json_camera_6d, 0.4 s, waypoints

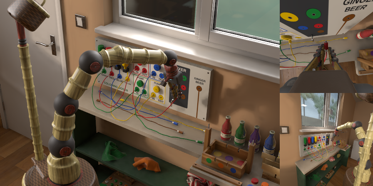R 206 14 2224, 22 68 70, 77 32 -55, 13. Base. Camera 1346, 0 -87 -50
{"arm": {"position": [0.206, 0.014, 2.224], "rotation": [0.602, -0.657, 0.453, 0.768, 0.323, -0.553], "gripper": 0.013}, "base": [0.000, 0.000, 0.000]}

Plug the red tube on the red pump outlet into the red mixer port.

{"arm": {"position": [0.212, 0.003, 2.258], "rotation": [0.536, -0.694, 0.481, 0.820, 0.292, -0.493], "gripper": 0.011}, "base": [0.000, 0.000, 0.000]}
